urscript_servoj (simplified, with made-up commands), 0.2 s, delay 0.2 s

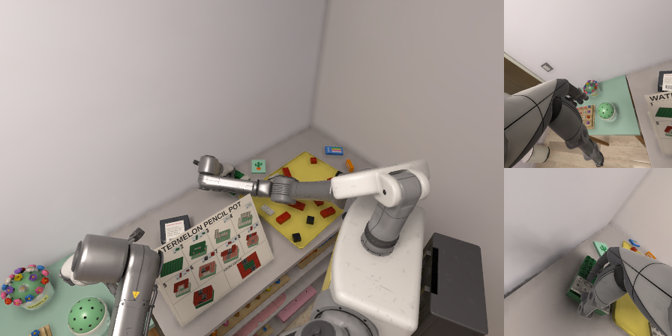R joints 44 24 -21 55 0 -106 115, 715 -444 845, 6 -3 -100, -25 -97 2, 13, tips 16 30 123, 18 70 124, 7 48 67, -11 46 60. L joints 62 70 -28 124 71 -98 59, 606 297 1238, 0 0 -100, -100 0 0, 104, tips 9 10 133, 25 -112 135, 6 -113 135, -11 -113 131. Torso joints 762. Base. Camera 138 456 1913, 32 -66 -68, -91 -42 -1
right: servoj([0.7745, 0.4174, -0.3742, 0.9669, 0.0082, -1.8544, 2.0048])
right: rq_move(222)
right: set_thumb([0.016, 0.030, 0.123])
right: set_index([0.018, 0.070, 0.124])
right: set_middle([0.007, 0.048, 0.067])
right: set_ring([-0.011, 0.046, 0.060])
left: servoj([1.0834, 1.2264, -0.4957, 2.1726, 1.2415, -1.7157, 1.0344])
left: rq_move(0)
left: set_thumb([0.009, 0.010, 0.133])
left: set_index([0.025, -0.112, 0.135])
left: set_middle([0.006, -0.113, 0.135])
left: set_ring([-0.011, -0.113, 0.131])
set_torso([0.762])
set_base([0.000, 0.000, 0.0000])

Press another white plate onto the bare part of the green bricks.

right: servoj([0.7664, 0.4114, -0.3783, 0.9583, 0.0010, -1.8359, 2.0176])
right: rq_move(255)
right: set_thumb([0.019, 0.042, 0.119])
right: set_index([0.020, 0.059, 0.120])
set_base([0.000, 0.000, -0.0001])
